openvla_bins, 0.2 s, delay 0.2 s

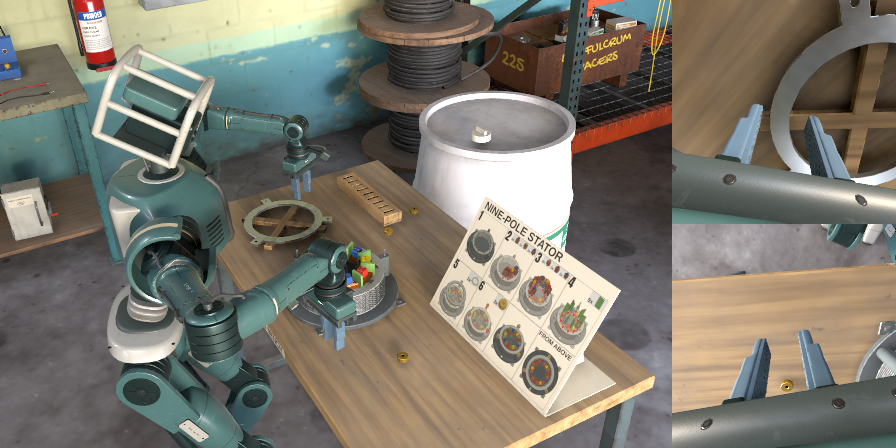R -5 237 1504, 6 85 53, -59 -40 70, 30. L -101 -97 2177, 6 85 52, -52 47 -71, 43. Base. Camera 1130, -5 -85 -53

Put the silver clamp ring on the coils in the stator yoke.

128 128 128 128 128 128 69 128 132 131 128 128 128 99 128 128 128
